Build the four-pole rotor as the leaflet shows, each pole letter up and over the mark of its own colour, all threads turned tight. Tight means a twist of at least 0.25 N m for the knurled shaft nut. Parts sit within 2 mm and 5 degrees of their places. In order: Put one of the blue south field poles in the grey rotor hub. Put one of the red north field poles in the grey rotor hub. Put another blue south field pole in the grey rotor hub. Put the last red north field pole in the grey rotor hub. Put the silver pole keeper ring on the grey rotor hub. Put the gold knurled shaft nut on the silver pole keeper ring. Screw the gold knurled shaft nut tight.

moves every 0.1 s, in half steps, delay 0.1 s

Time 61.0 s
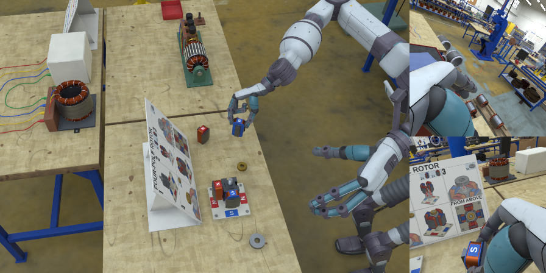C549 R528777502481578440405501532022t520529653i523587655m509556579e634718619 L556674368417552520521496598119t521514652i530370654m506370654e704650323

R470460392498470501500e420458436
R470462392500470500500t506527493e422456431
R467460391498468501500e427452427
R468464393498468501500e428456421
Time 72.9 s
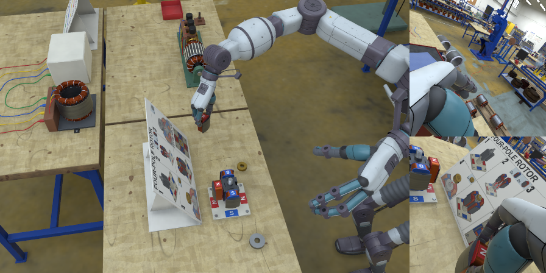C549 R494778511500600500440500420022t521529653i523586655m509556579e602717594 L557674368417552520522496598119t521514652i530370654m506370654e704650322

R553466399502468499500e480486472
R555474393500466500500e475490468
R559476393499466498500e470494461
R558472394499466498500e471488459
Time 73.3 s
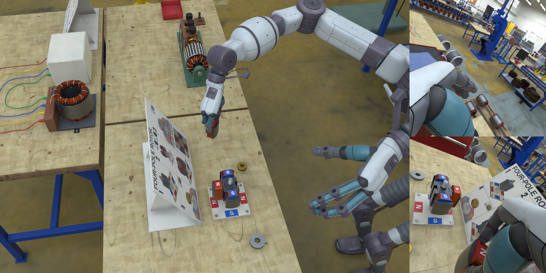C549 R504770493499600501458500409022t522529653i522586655m509556579e599714589 L556674368417552520521496598119t521514652i530370654m506370654e704650322

R558474394500466500500t503526493i504474492e469490455
R556474395500466500500e467492450
R557476392499466498500e463496442
R557476392499466498500e464494440
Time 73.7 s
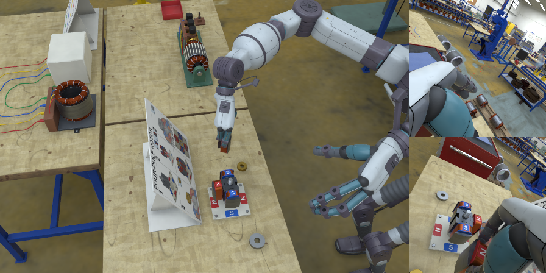C549 R515765472499600501481501402022t522528653i522586655m509556579e593712580 L557674368417552520521496598119t521514652i530370654m506370654e704650323

R555474398500468500500e466494439
R552476406500470500500e468494438
R543492419499474498500e473498444
R528506433499478498500e475504448
